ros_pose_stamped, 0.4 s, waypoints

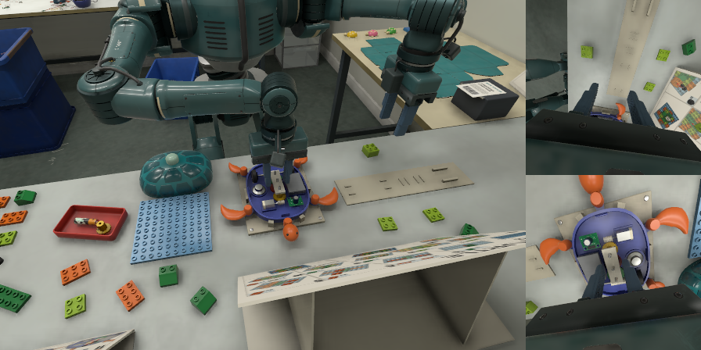R 452 -7 859, 0 1 -100, -10 -100 -1, 32. L 464 243 969, -1 0 -100, 100 -10 -1, 53. Base. Camera 874 -155 1316, -68 19 -71, 28 96 -2
right_pose: {position: {x: 0.4520, y: -0.0070, z: 0.8592}, orientation: {x: -0.999, y: 0.048, z: 0.003, w: 0.004}}
right_gripper: {position: 0.0319}
left_pose: {position: {x: 0.4641, y: 0.2434, z: 0.9691}, orientation: {x: -0.741, y: -0.671, z: 0.003, w: 0.003}}
left_gripper: {position: 0.0529}
base: {forward: 0.0000, left: 0.0000, turn_left: 0.000}

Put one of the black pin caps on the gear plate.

right_pose: {position: {x: 0.4378, y: -0.0101, z: 0.8877}, orientation: {x: -0.999, y: 0.048, z: 0.002, w: 0.004}}
right_gripper: {position: 0.0229}
base: {forward: -0.0002, left: -0.0001, turn_left: 0.000}
